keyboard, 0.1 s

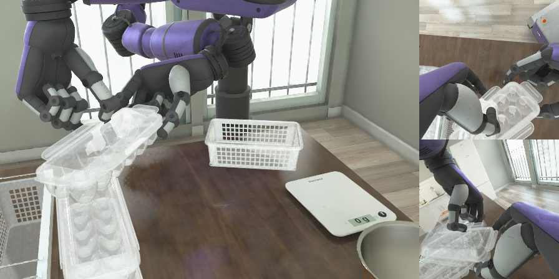R -162 406 876, -29 50 -81, -94 0 34, 60, tips 27 24 218, 25 142 219, 11 79 110, -18 75 98, -39 73 89. L -233 378 805, 59 74 -33, 67 -67 -31, 11, tips 30 -58 193, 29 -113 200, 11 -77 115, -18 -73 102, -38 -72 92. Camera 590, 0 45 89, 100 1 0

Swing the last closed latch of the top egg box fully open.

R> x15 L> a1 j1 z4 thumb -1 1 0 index -1 -1 1 middle 0 0 2 ring 0 1 2 little 0 1 1
